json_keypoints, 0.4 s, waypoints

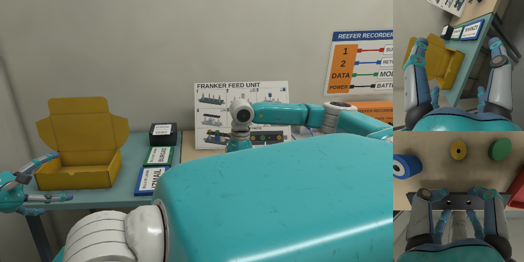R 449 -121 52, 0 0 -100, -88 -48 0, 49, tips 0 -31 123, 31 0 123, 0 32 123, -31 0 123. L 373 426 182, 69 -62 -37, -71 -68 -19, 126, tips 0 73 123, 73 0 123, 0 -73 123, -73 0 123. Base. Camera -232 238 532, 88 -27 -40, -31 -95 -3
{"right": {"points": [448.7, -120.7, 171.6, 479.5, -104.1, 51.7, 418.5, -137.5, 51.6], "thumb": [0.0, -31.3, 123.2], "index": [31.2, 0.0, 123.2], "middle": [0.0, 31.6, 122.9], "ring": [-31.4, 0.0, 123.3]}, "left": {"points": [289.8, 500.4, 227.0, 320.8, 376.4, 168.6, 424.6, 475.5, 196.2], "thumb": [0.0, 72.7, 123.1], "index": [72.8, 0.0, 123.1], "middle": [0.0, -72.8, 123.1], "ring": [-72.8, 0.0, 123.1]}, "base": [0.0, 0.0, 0.000]}

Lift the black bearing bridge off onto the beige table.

{"right": {"points": [446.1, -119.6, 130.1, 470.3, -106.4, 10.1, 422.4, -132.6, 10.0], "thumb": [0.0, -21.2, 120.0], "index": [18.3, 0.0, 119.0], "middle": [0.0, 18.7, 118.8], "ring": [-17.2, 0.0, 118.9]}, "left": {"points": [290.1, 500.3, 226.8, 321.1, 376.4, 168.5, 424.9, 475.5, 196.0]}, "base": [-0.1, 0.0, 0.000]}
